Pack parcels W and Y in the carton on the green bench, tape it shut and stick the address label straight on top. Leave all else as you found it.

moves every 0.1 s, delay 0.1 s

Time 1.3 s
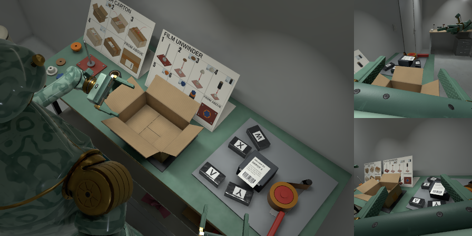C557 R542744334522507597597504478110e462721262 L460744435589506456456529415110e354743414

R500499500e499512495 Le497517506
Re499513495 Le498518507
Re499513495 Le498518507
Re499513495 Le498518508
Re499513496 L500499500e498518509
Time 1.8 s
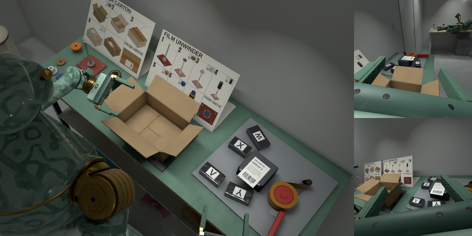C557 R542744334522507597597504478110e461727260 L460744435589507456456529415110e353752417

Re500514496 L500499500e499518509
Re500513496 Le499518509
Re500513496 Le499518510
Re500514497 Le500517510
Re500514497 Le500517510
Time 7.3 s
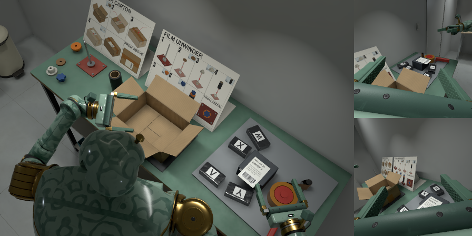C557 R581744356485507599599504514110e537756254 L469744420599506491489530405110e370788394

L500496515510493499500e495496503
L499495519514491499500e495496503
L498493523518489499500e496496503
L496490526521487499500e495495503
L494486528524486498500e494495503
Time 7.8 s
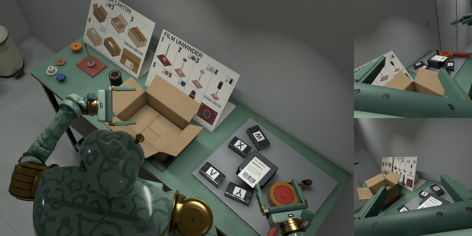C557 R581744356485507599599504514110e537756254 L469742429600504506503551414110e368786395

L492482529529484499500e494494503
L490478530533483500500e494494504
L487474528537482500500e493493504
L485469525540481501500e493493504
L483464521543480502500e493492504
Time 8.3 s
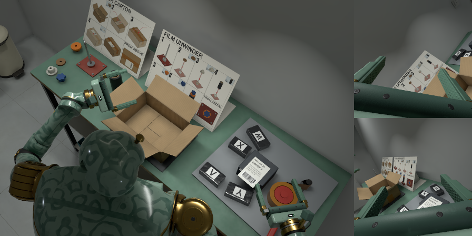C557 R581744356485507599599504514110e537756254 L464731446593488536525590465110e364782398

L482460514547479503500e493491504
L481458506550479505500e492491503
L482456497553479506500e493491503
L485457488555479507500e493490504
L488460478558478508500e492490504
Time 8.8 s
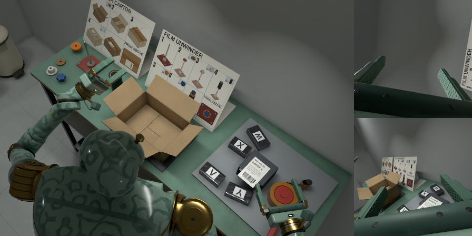C557 R581744356485507599599504515110e537756254 L456711451580459544518586548110e360777400

L492466468559479509500
L497474460560480510500
L501484456561481510500
L505495453562482511500e492489502
L509508454562484512500e492488502
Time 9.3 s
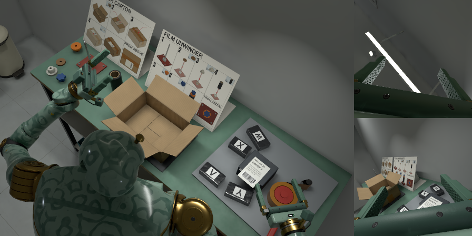C557 R581744356485507599599504514110e537756254 L452696434576437513479495598110e355771402

L512520456562486514500e491487502
L512531462561488514500e491486502
L511540469559491515500e491487502
L508547478557493516500e491487502
L504553487554495517500e491488500
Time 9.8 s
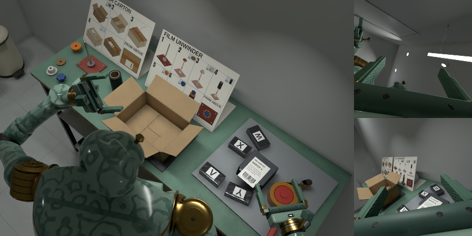C557 R581744356485507599599504514110e537756254 L457707412590464474473409530110e351764403

L500554497551497518500e492487500
L496554505548498519500e492486501
L491553512544500520500e492487501
L486549517540501521500e493488500
L482543521536501520500e494489499
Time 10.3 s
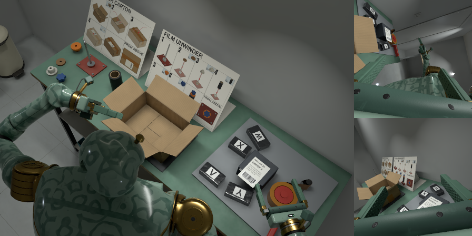C557 R581744356485507599599504514110e537756254 L457736411593521471501419442110e347758402

L479537523532501520500e494490499
L478532524528501520500e495491500
L477526524524501518500e496491500
L477521522521501517500e496493500
L478517520518501515500e497495499
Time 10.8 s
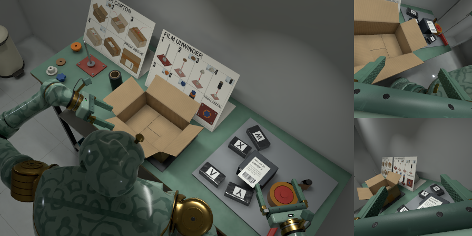C557 R581744356485507599599504514110e537756254 L446755424578562493518467407110e343754402

L481513517514501513500e498494500
L483510514511501511500e498494500
L486507512509500509500e499496500
L490504508506500507500e499497500
L494502504503500504500e501498501
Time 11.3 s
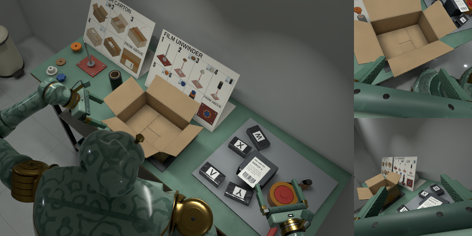C557 R581744356485507599599504514110e537756254 L436762433563577510520496402110e342751401

L497501502
hold
hold
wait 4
L501499499
hold
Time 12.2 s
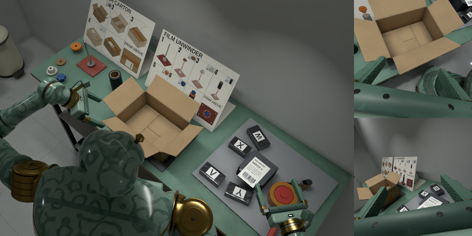C557 R581744356485507599599504514110e537756254 L435763434561579512520499402110e342751401

hold
hold
R496515501505495496500e498526511
R493531502510490492500e496549523
R491538503512488490500e496550528
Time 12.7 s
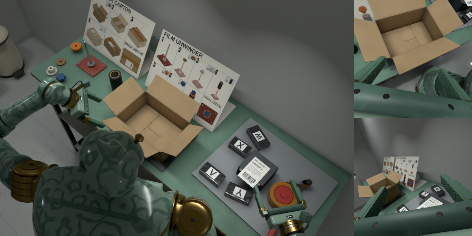C557 R580749356481502598598499519110e537760255 L435763434561579512520499402110e342751401

R491539503511487490497
R489540504509486489500
R489540505506486488488
R489538507501486488500
R489535509497487487478
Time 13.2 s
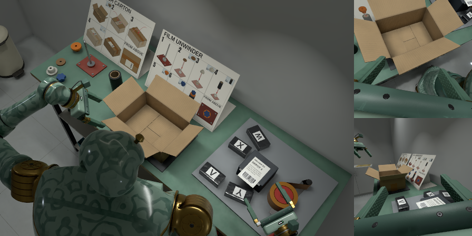C557 R575770359457493590588476540109e538777266 L435763434561579512520499402110e342751401

R489530511492488487500
R489525511488489487489
R490521510486491488500
R491518510485492489489
R493515511485493489500
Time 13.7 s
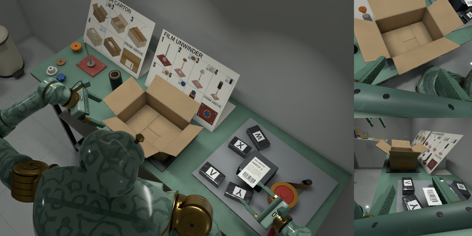C557 R569785365440522577570468563066e553770269 L435763434561579512520499402110e342751401

R494512510484494489490
R494510510484495490500
R494510509484495490489
R494509509483495490500
R494509509483496490489
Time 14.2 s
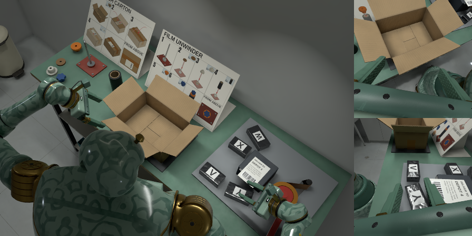C557 R566790370440551562559476577045e563762272 L435763434561579512520499402110e342751401

R494509509484496490500e523488519
R495509508484495490489e523490522
R496509508484495490500
R495512508484495490493
R494522508486496491500
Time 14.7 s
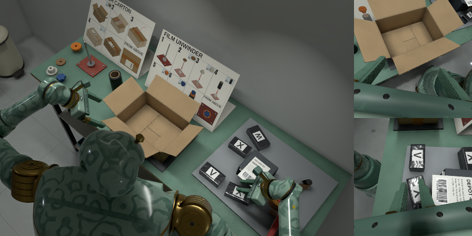C557 R564796375447576537549491587016e577754282 L435763434561579512520499402110e342751401

R493530507488497493500
R496521504493498496500
R499508501
hold
hold
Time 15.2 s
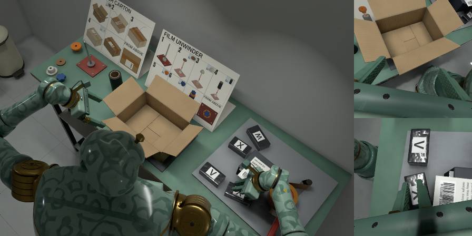C557 R562805377452585523545500590016e585747293 L435763434561579512520499402110e342751401

hold
hold
R499511501500501500500
R499523502
R500523503
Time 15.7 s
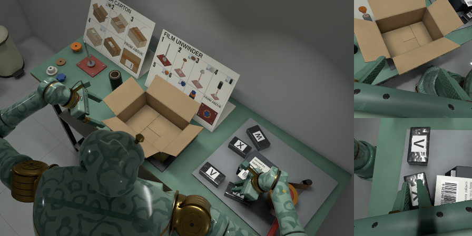C557 R561808378452585524545501589016e585747293 L435763434561579512520499402110e342751401

R500517500
R501509491
R503504481500501500500
R505504476
R505503477e486508478 L501499500501500501500
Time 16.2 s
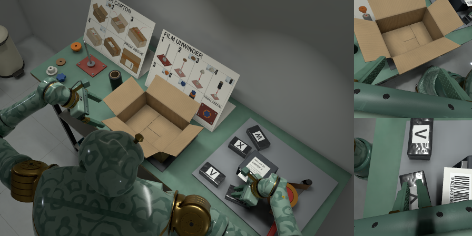C557 R562813374453584525546500589016e584749291 L435763434561578512520499402110e342751401

R503498485e490506485
R503493493499500499531e494505493
R513491494
R525491489500500500540e496500494
R531493486500500500530e495502493 L500500499
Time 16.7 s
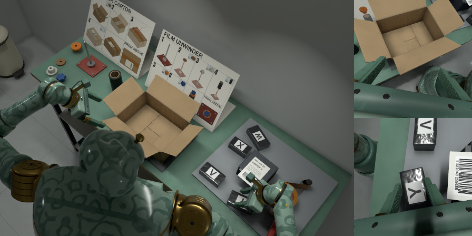C557 R567811368453585525546500589062e579751284 L435763434560579513520500402110e342751401

R531494487500500500500e496504496
R521496493e498504499
R508499497
hold
hold
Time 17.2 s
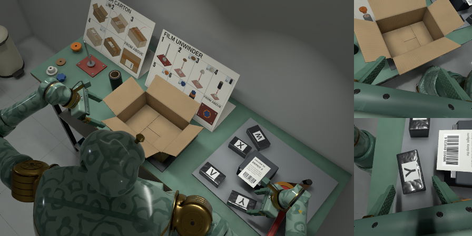C557 R577809363453585525546500589077e577753282 L435763434560579513520500402110e342751401

R497514500
R493527500
R490529502
R489523504
R493513503
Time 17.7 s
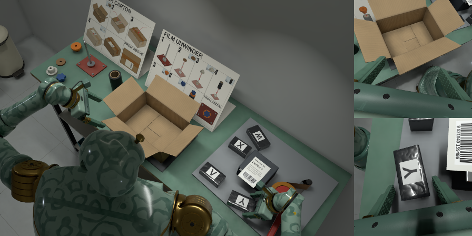C557 R574819364453585524546500589077e577755283 L435763434560579513520500402110e342751401

hold
hold
R500499499500499500460
R500499500500499500460
R500500500500500500460
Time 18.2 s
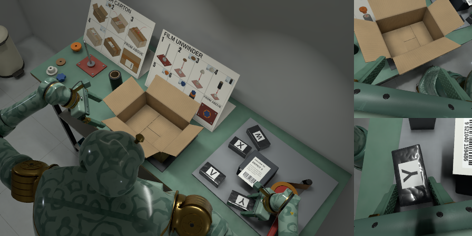C557 R573821364453585524545500589056e577757284 L435763434560579513520500402110e342751401

R500500500500500500490
R500500500500500500490
R500500500500500500490
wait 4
R498478496
R495456494
R489447499499502503500
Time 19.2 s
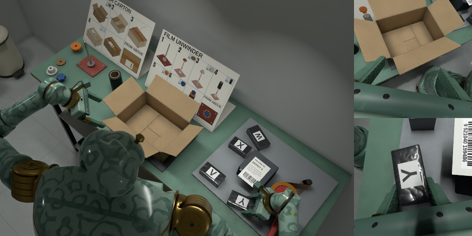C557 R573818364453585524546500589055e577756283 L435763434560579513520500402110e342751401

R484451510499504506500
R478458523498506509500
R474463533498508512500
R471466537498509513500
R471466538499510513500
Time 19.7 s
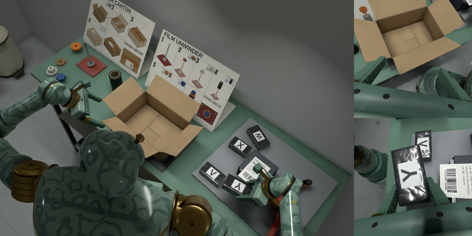C557 R564794371446580526553508585055e580753285 L435763434560579513520500402110e342751401

R471465537499510513500e511504527
R472465537499510513500e511500528
R472466538499510512500e513492529
R471467538499510512500
R470467538499509512500
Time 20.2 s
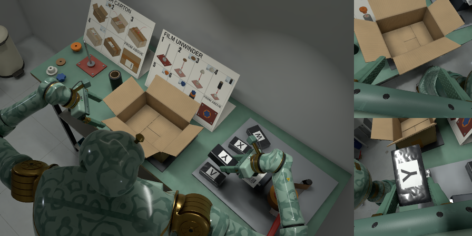C557 R549777391435568534563523574055e587751301 L435763434560579513520500402110e342751401

R471468537500509512500
R477476530500508509500e509471523
R484484522500506506500e503495519
R487487518501504504500e499517518
R486488517500503504500e497524521
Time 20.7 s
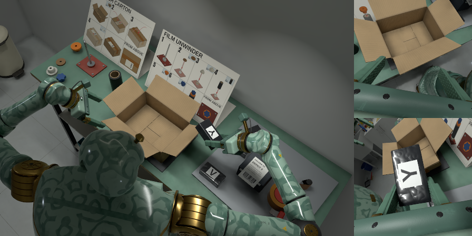C557 R536764408430557542568536564055e593739314 L435763434560579513520500402110e342751401

R481488521499504504500
R473486530499505504500
R466485536500504503500
R462487539500503501500
R461493537500503499500
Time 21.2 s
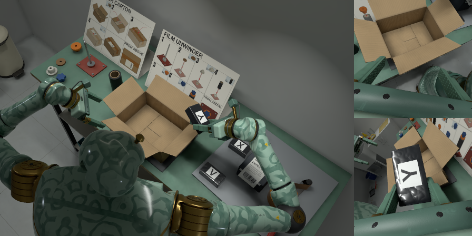C557 R524757421429553546569541560055e589753333 L435763434560579513520500402110e342751401

R460500535500501496500
R459508532501499492500
R459515530501497489500
R460521527501495487500
R462525524501494485500
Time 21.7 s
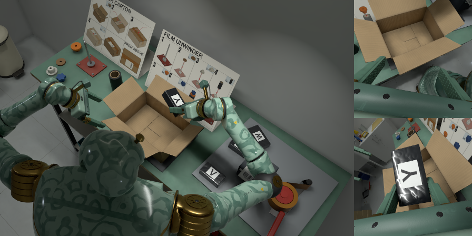C557 R503759440434560545572534560055e578757362 L435763434560579513520500402110e342751401

R462528523501493483500
R463529522501492482500
R463530522501492482500
R463531522502493483500
R468535519502494485500
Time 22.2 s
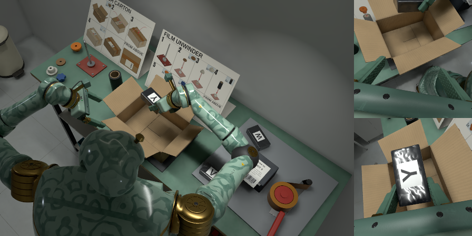C557 R483773453449578538571512570055e560752383 L435763434560579513520500402110e342751401

R478543513501495489500
R489540507500497494500
R496522502
hold
hold
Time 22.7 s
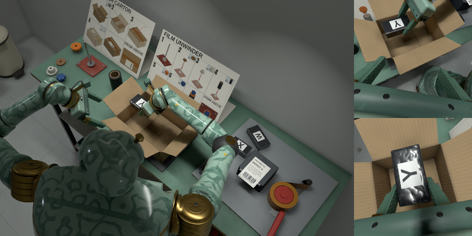C557 R473791460461585535567500575055e547754391 L435763434560579513520500402110e342751401

hold
R498522501500499500500
R497543502
R497554501e489532491
R499550500501500500500
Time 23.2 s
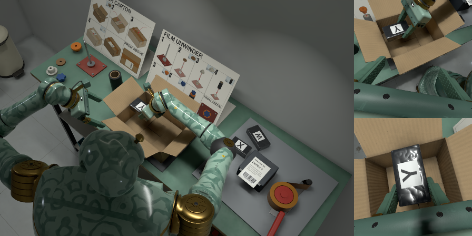C557 R472800460460585534566501575055e545758390 L435763434560579513520500402110e342751401

R500540499
R501526499501500500512
R501514499
hold
R500500499
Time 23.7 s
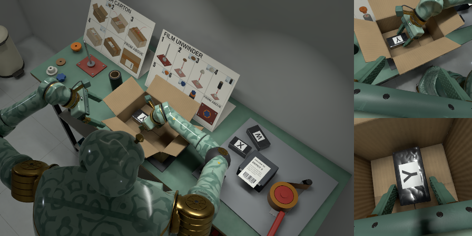C557 R472818460460585535566500575067e541768386 L435763434560579513520500402110e342751401

hold
hold
hold
R501477499
R502454498
R503443498
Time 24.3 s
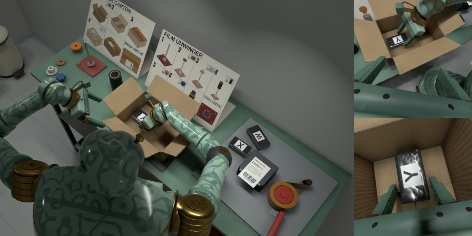C557 R472812460460585535566500575067e542767387 L435763434560579513520500402110e342751401

R503443498
R508445500500500502500
R516449501500502504500
R532464502501504507500
R545478503502506510500
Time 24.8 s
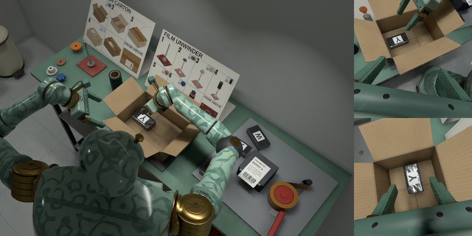C557 R477784460458583537567502574067e550753390 L435763434560579513520500402110e342751401

R553486503502507512500
R554488504502507512500
R554489503502507511500e528510471
R553491502502507510500
R554493501501507508500
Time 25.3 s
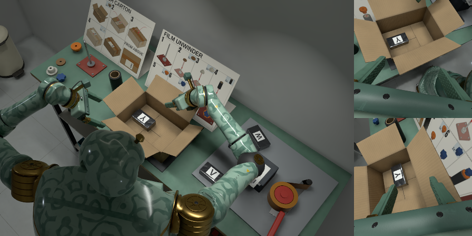C557 R505777461447572546575513565067e567756376 L435763434560579513520500402110e342751401

R555494500501507507500
R555497498501507506500
R556500496500507504503
R556502495499506502500
R555505493499506500504
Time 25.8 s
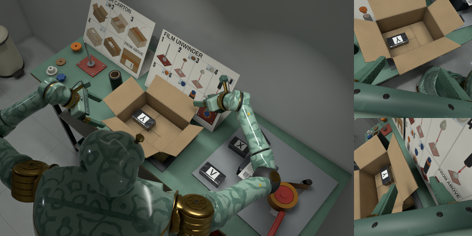C557 R534776460446565553580521556067e578756362 L435763434560579513520500402110e342751401

R555508491499506497500
R554512488497506495506
R553515485496505493500
R552518484496504491500
R552520482495504489500
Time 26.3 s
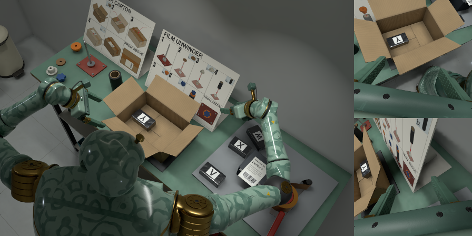C557 R563782453457571555587517547073e585753352 L435763434560579513520500402110e342751401

R553521481494504489505
R552521481495504489500
R549523483495504489500
R539531488496504490500
R526537493497503493500
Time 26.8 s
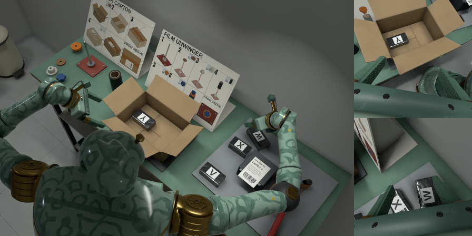C557 R590794444475583551592503539078e588749345 L435763434560579513520500402110e342751401

R513527497
R504510499
hold
hold
hold
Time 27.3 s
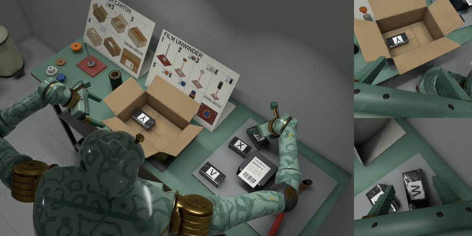C557 R595803443480585549593500537078e587752346 L435763434560579513520500402110e342751401

hold
R497513506500499500500
R494527511500498500500
R493530511
R496525507
R498521503500500499500
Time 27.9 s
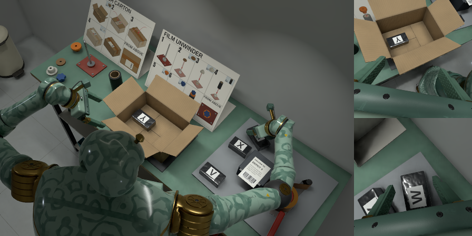C557 R593812446479585549592501539078e584756350 L435763434560579513520500402110e342751401

R498519502
R499512501
hold
hold
R500499500500500500460
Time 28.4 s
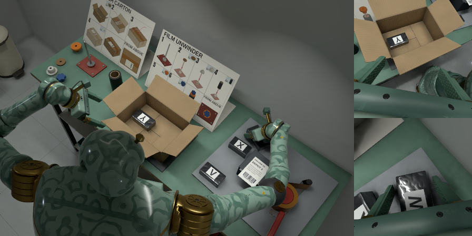C557 R592819448479585549592500539078e581759353 L435763434560579513520500402110e342751401

R500499500500500500460
R500499500500500500460
R500499500500500500490
R500499499500500500490
R500499499500500500490
hold
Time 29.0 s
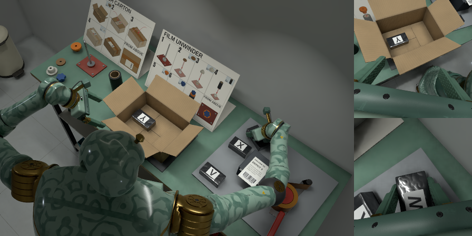C557 R592819448479585549592500539057e581759353 L435763434560579513520500402110e342751401

hold
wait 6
R500476500
R500454500
R500442499
R499444499
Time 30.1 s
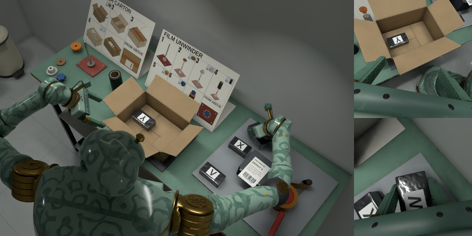C557 R593810448480585549592500539057e584755352 L435763434560579513520500402110e342751401

R500443500
R500444501
R500443500
R500444500
R500444500
